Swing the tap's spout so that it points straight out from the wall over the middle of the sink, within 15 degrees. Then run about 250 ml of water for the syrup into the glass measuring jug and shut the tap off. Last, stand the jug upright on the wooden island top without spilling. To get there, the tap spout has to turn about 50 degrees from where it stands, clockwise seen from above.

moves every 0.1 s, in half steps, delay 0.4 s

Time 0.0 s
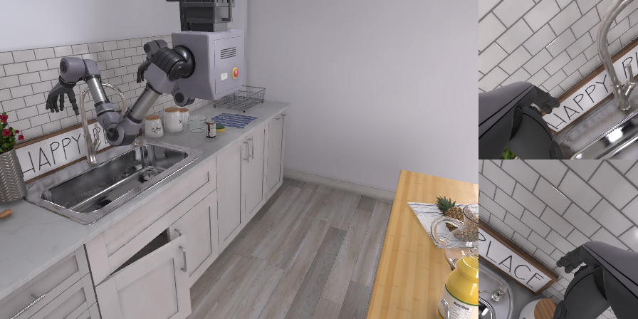C524 R368597738500600500412500548096t515488623i526605624m505606625r484606622l460602603e429607690 L316602605500600500588500452096t515512623i526395624m505394625r484394622l460398603e382616570

hold
B500499500
B499496501
B498491501
B497486502
B496482503
B495478503
B494474504
B493469505
B493466505
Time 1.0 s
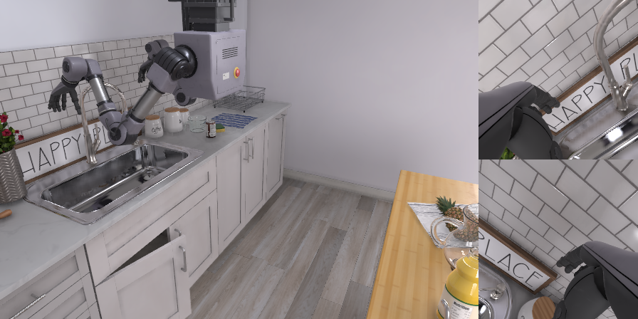C524 R370597741500600500412500547096t515488623i526605624m505606625r484606622l460602603e431607693 L318602608500600500588500453096t515512623i526395624m505394625r484394622l460398603e385616573

B492462505
B491458506
B490454507
B490450508
B489448508
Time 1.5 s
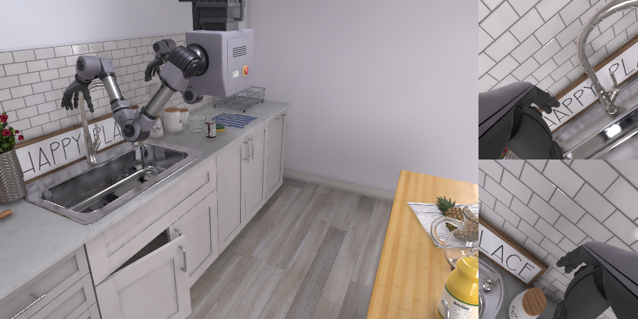C524 R378597751500600500411500546096t515488623i526605624m505606625r484606622l460602603e440607704 L329602617500600500589500454096t515512623i526395624m505394625r484394622l460398603e396616583

B488444508
B487441509
B487439509
B487438509
B487435510
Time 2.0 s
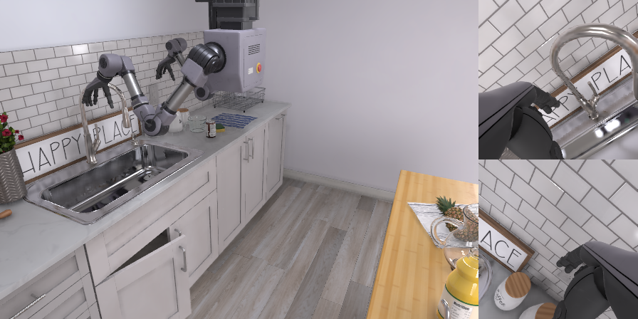C524 R391597768500600500410500544096t515488623i526605624m505606625r484606622l460602603e454607723 L345602633500600500590500456096t515512623i526395624m505394625r484394622l460398603e414616601

B486433510
B485432510
B485431511
B485429511
B485428510
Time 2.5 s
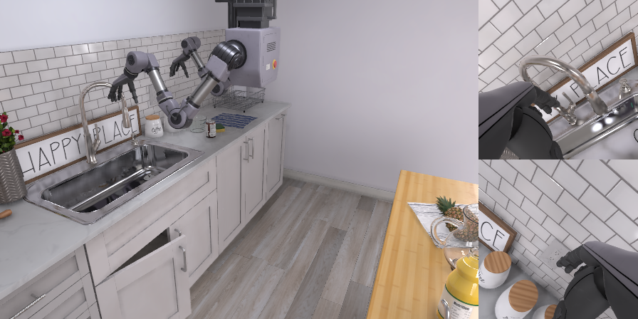C524 R409597792500600500408500540096t515488623i526605624m505606625r484606622l460602603e473607749 L367602655500600500591500460096t515512623i526395624m505394625r484394622l460398603e436616626

B485428510
B485426511
B485426512
B484426511
B484427511
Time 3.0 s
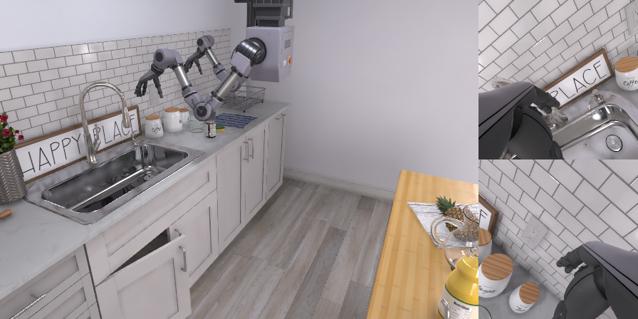C524 R427597820500600500407500537096t515488623i526605624m505606625r484606622l460602603e493607779 L391602681500600500593500463096t515512623i526395624m505394625r484394622l460398603e461616655

B485428511
B486430511
B486431510
B486433510
B486435510
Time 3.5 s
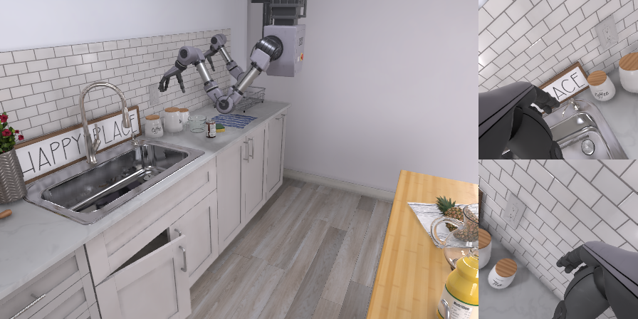C524 R445597849500600500405500533096t515488623i526605624m505606625r484606622l460602603e513607812 L415602709500600500594500467096t515512623i526395624m505394625r484394622l460398603e486616686

B486436510
B487438509
B487441508
B488444508
B489448508
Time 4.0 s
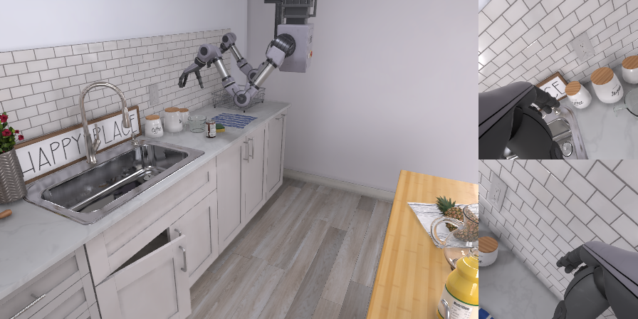C524 R460597878500600500404500529096t515488623i526605624m505606625r484606622l460602603e529607843 L436602737500600500596500471096t515512623i526395624m505394625r484394622l460398603e508616716

B490451508
B490454507
B491457506
B491461506
B492465505
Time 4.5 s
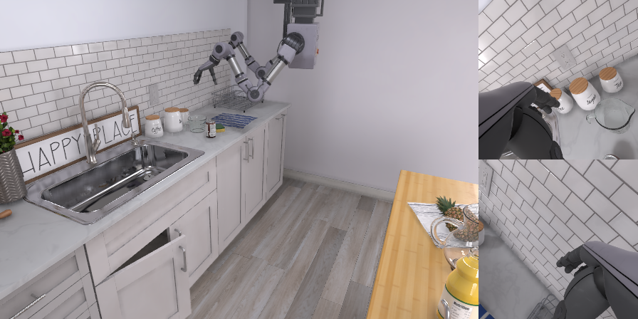C524 R473597902500600500403500526096t515488623i526605624m505606625r484606622l460602603e543607870 L453602761500600500597500474096t515512623i526395624m505394625r484394622l460398603e526616742

B493468505
B495473504
B495477504
B496482503
B497486502
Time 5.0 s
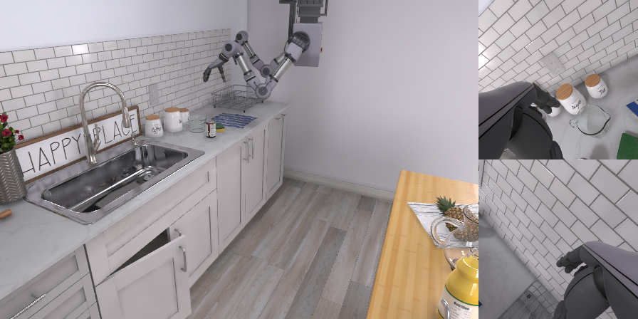C524 R481597920500600500403500523096t515488623i526605624m505606625r484606622l460602603e552607889 L465602778500600500597500477096t515512623i526395624m505394625r484394622l460398603e538616761

B498490501
B498494501
hold
hold
hold
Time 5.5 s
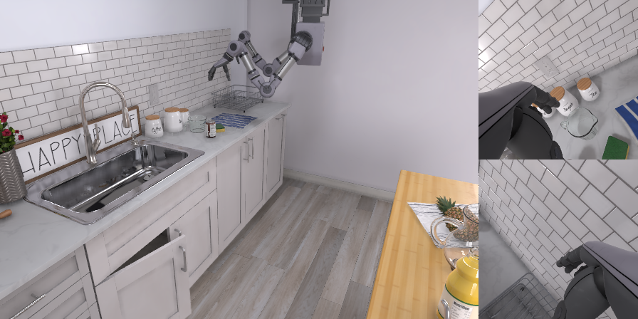C524 R485597930500600500402500522096t515488623i526605624m505606625r484606622l460602603e557607899 L471602787500600500598500478096t515512623i526395624m505394625r484394622l460398603e544616771

hold
R500500500498500500500t500501500i500499500m500499500r500499500l500499500 L498502500502496500500t500499500i500501500m500501500r500501500l500501500
R500500500494500501500t500504501i500496501m500496500r500496500l501497502 L494502499504492502500t500496501i500504501m500504500r500505500l501503502
R500500500490500501500t500507501i499493501m500492500r501492500l501495503 L492504499506486503500t500493501i499507501m500508500r501508500l501505503
R498500498486498503500t500510501i499491501m500490500r501490500l502493504 L488506499508478505500t500490501i499509501m500510500r501510500l502507504
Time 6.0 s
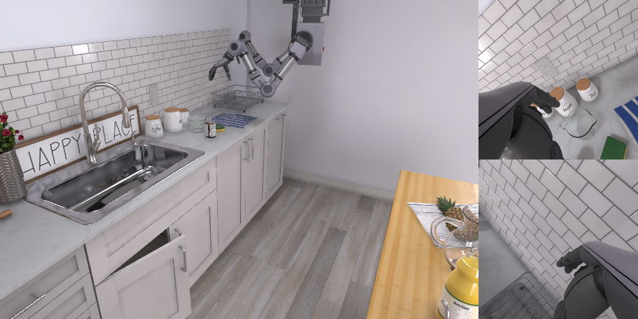C524 R486597931500600500402500522096t515488623i526605624m505606625r484606622l460602603e557607901 L472602788500600500598500478096t515512623i526395624m505394625r484394622l460398603e545616773

R498498500484498502500t500511500i499489500m500489500r501489500l501493503 L486508499512472505500t500489500i499511500m500511500r501510500l501507503
R502498500480498502500t500505500i500495500m500495500r500495500 L484510498514470505500t500489500i499511500m500511500r501511500l502507503
R502496500476498504500t500505500i500497500m500495500r500495500 L484510497513468507500t500489500i499510500m500511500r501511500l502508502
R502496500473498506500m500499500r500497500l501497501 L484510498513468507500t500494500i500504500m500510500r501510500l502509502
R502496500473500506500t500508500i500497500m500498500 L484508497513466507500t500494500i500504500m500505500r500505500l502507501
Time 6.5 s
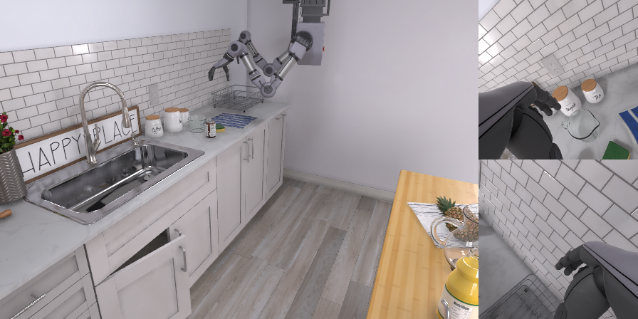C524 R485597930499600493402500521089t515495624i525598626m505599625r485599622l461597606e558607904 L470602788497600504599503489089t515505624i525402626m505401625r485401622l461403606e546617774

R504494498473498506500t500502500i500500499m500499500r500499500 L484508495513466507500t500496500i500504500m500504500r500503500l501504500
R506494497474498504500i500501500r500499500 L486508495513468507500
R507492495474498504500i500499500m500498500 L486508495513468507500t500496500i500501500m500502500
R507490493473496506500 L486508495513468509500t500499500i500501500
R509490491471496505500 L486508495513466509500
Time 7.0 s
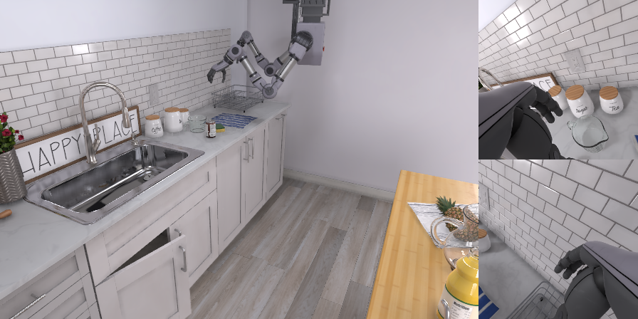C524 R486596929495596471402501520073t515504624i525591626m505592625r485590622l463591608e562609916 L465605788489598515598508520061t515492624i524414626m505416625r486417622l464416610e549620778

R511490487472496503500 L488508495513466507500
R509486485474496504500 L489508493513468507500
R512486483474496504500 L489508493513468509500
R514486481474496504500 L490508495513468509500
R514484479474494504500 L492508495511468509500
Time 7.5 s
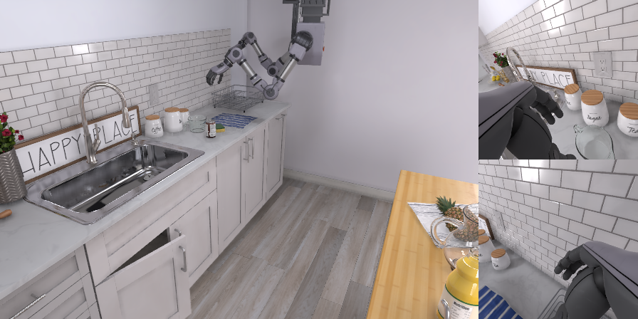C524 R488593926493585448401502516070t515505624i524590626m505590625r485590622l463590608e569611929 L461607787475594523586510551055t515488624i524418626m505418625r486418622l465418609e551622784

R512482477474494504500 L492508495511468509500
R512480477474494502500 L490508497513466509500
R514480475474494502500 L490506497513466509500
R514478475474494504500 L490506497513468509500
R516478475474494502500 L492508497513468509500
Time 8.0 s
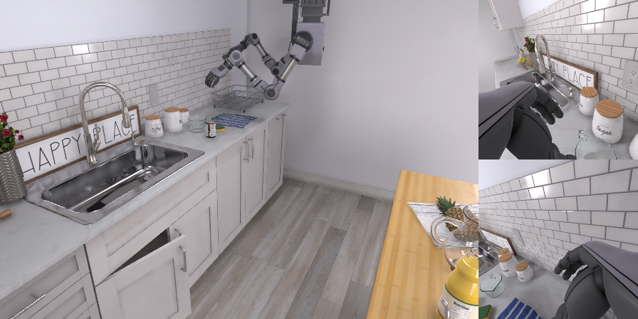C524 R491589920494569428401502511070t515505624i524589626m505590625r485589622l463590608e577612938 L457609785460588525565508575055t515488624i524418626m505418625r486418622l465418609e553623790

R516478477474492502500 L492506499513468511500
R516476477472492501500 L492506501513466511500
R514476477474494502500 L492508501513468509500
R514474477474494502500 L492506501513468511500
R514476481476494500500 L492506501511468511500
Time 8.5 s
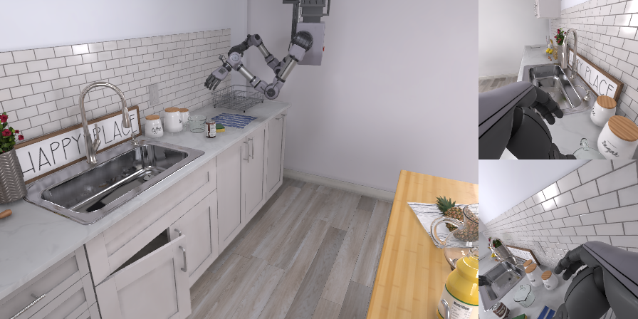C524 R495582913497550413400502505070t515505624i524589626m505590625r485589622l463590608e584612943 L454610784446581521538502592055t515488624i524418626m505419625r486418622l465418609e554623796

R514478483478494500500 L492508503511468511500
R509482487482496500500 L492508503511468511500
R509484489484496500500 L492506503511466511500
R507488493488498501500 L491506505513466511500
R505492494492498501500 L491506505511468511500
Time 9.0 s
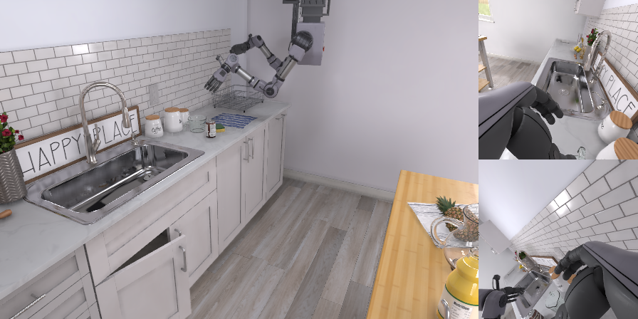C524 R499575906502527404400501498070t515505624i524589626m505590625r485589622l463590608e589613946 L452612784433573511508492599055t515488624i524418626m505419625r486418622l465418609e553622803

L494506503509468511500
L494506503509468511500
L494506503509470509500
L494504501507474507500
L496502500506482505500
